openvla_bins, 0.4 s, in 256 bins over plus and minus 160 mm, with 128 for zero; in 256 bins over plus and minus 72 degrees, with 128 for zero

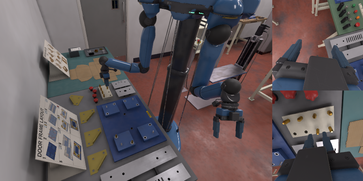R -260 -61 1272, -3 77 64, -41 -59 69, 30. L 420 205 666, -3 100 7, -100 -3 -1, 94. Base. Camera 861, 3 -77 -64

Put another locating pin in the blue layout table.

128 139 139 128 128 128 81 128 128 128 128 128 128 255 128 128 128
